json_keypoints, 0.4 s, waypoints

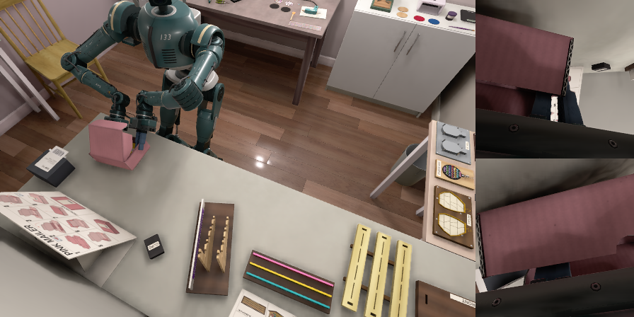R 500 -64 52, 82 19 -54, -5 97 26, 0. L 478 97 102, 79 22 -57, -7 96 26, 9. Base. Camera 868 756 976, -50 -24 -83, -45 89 1
{"right": {"points": [400.8, -86.2, 115.9, 500.1, -73.6, 49.0, 499.1, -54.3, 54.2]}, "left": {"points": [382.4, 71.1, 170.2, 476.6, 111.2, 105.8, 478.8, 83.0, 98.1]}, "base": [0.0, 0.0, 0.000]}

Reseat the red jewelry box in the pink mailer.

{"right": {"points": [399.7, -62.4, 105.9, 499.4, -64.2, 38.4, 498.4, -44.3, 39.3]}, "left": {"points": [381.3, 102.4, 126.8, 476.2, 128.3, 56.6, 478.4, 99.8, 54.9]}, "base": [0.2, 0.6, 0.000]}
